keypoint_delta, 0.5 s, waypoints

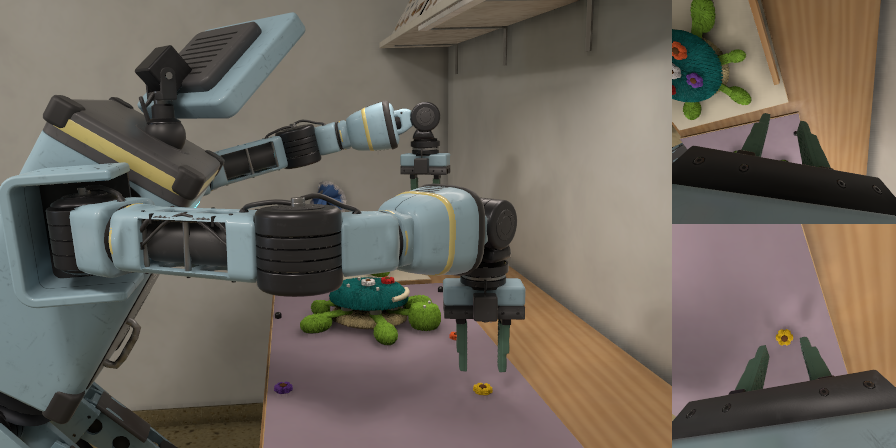R 203 381 851, 1 100 -1, 99 -1 -14, 44. L 209 249 1477, 0 100 -1, 92 0 -38, 39. Base. Camera 440, -1 19 98, 100 3 0

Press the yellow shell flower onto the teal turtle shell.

R500510500500500500500500500 L500499499500501501500501501
